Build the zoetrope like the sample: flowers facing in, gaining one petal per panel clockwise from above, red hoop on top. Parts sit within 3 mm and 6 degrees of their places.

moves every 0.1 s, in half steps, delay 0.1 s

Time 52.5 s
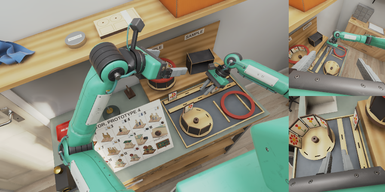C556 R554712391444580476461500592026e649671339 L505604348567556548563491423110e420648295

R575498550500504500500
R565500546
R551500537
R537498527502502500500
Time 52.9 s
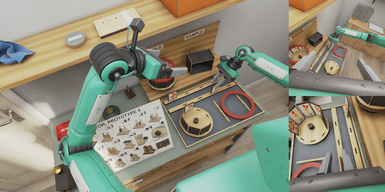C556 R570712402444580477463500593026e654666339 L505604348567556549563491423110e420648295

R520498511
hold
hold
R499498498
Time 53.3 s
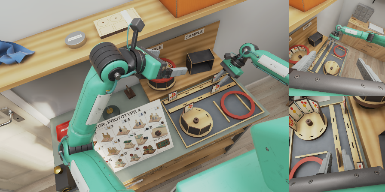C556 R573712404444580478463500593026e656664339 L505604348567556548563491423110e420648295

hold
hold
R499498498
R497496497
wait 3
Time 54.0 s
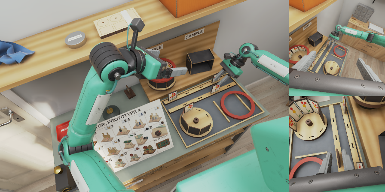C556 R573712404444580478463500593026e655664339 L505604348567556548563491423110e420648295

R499520498500500498500e484514500
R499542498
R497550497499498498500
R496540499
R497524497500500498500
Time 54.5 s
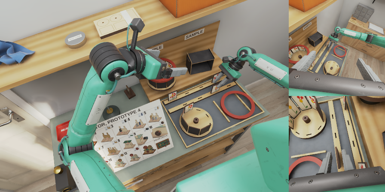C556 R573719404445580477463500593026e653667339 L505604348567556548563491423110e420648295

R499510496
R500500498
hold
hold
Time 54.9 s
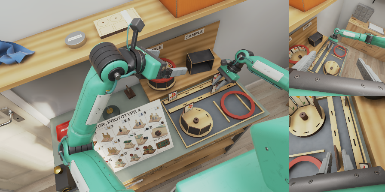C556 R573723404445581477463501593026e652668339 L505604348567556548563491423110e420648295

R499498498500500500474
hold
hold
hold
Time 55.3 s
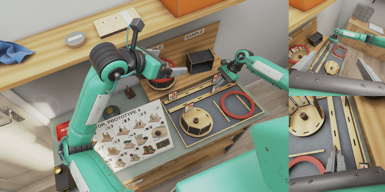C556 R573723404445581477463501593003e651668339 L505604348567556548563491423110e420648295

hold
hold
hold
hold
